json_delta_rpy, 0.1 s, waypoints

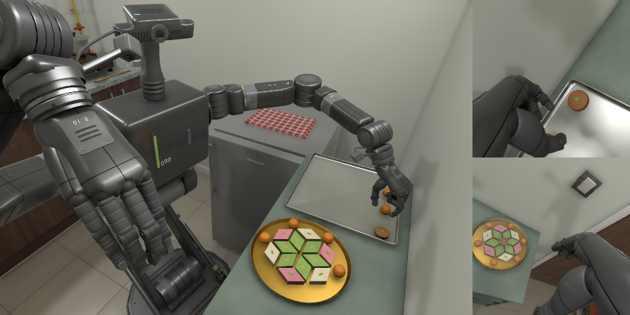R 424 -320 398, 0 0 -100, 100 0 0, 96, tips 15 -12 123, 21 106 124, 4 106 125, -13 107 122, -28 104 102. L 612 332 62, 0 -1 -100, -98 22 0, 24, tips 15 -20 125, 15 -74 125, 6 -43 74, -10 -40 66, -21 -39 59. Base. Camera 669 -420 655, -53 63 -57, 76 66 2

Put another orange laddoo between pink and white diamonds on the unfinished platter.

{"right": {"position": {"x": 0.1, "y": -0.2, "z": 0.0}, "rotation": {"roll": 0.2, "pitch": 0.1, "yaw": 0.0}}, "left": {"position": {"x": 3.2, "y": 50.2, "z": -0.7}, "rotation": {"roll": 0.4, "pitch": -0.2, "yaw": 8.4}, "thumb": {"thumb_x": 0.2, "thumb_y": -0.8, "thumb_z": 0.0}, "index": {"index_x": -0.1, "index_y": 0.2, "index_z": 0.0}, "middle": {"middle_x": -0.1, "middle_y": 0.0, "middle_z": 0.1}, "ring": {"ring_x": -0.1, "ring_y": 0.0, "ring_z": -0.1}, "little": {"little_x": -0.4, "little_y": 0.2, "little_z": 0.1}}, "base": {"forward": -0.3, "left": 0.0, "turn_left": 0.0}}
